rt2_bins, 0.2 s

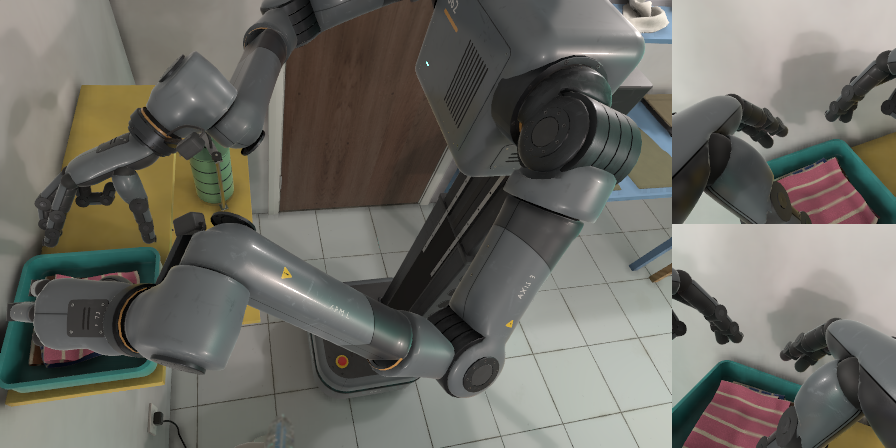R 638 176 541, 17 46 -87, 98 0 19, 93, tips 17 -8 123, 29 102 125, 6 102 125, -13 40 66. L 638 267 543, 17 -46 -87, -98 -1 -19, 92, tips 17 7 124, 29 -102 125, 6 -102 125, -13 -40 66. Base. Camera 456 503 1026, -21 -53 -82, -97 18 14

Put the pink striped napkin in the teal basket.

0 117 125 133 128 122 127 0 128 128 128 128 131 127 128 128 128 128 128 128 117 128 132 128 122 127 0 128 128 128 128 126 127 128 128 128 128 128 128 128 128 128
